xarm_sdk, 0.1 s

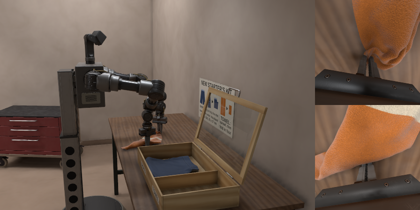R 410 -152 15, 0 1 -100, 98 20 0, 4. L 562 117 16, 0 0 -100, -84 54 0, 8. Base. Camera 77 -2017 717, 21 95 -22, 98 -21 -1
right.set_servo_cartesian([410.4, -151.8, 15.5, 179.9, -0.3, 101.5])
right.set_gripper_position(29)
left.set_servo_cartesian([561.7, 116.8, 16.3, -179.8, 0.1, -122.6])
left.set_gripper_position(64)
base.move(0.0, 0.0, 0.0)

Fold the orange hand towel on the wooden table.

right.set_servo_cartesian([412.9, -162.7, 23.3, 179.9, -0.3, 102.5])
right.set_gripper_position(0)
left.set_servo_cartesian([560.3, 118.3, 29.1, -180.0, -0.3, -122.1])
left.set_gripper_position(47)
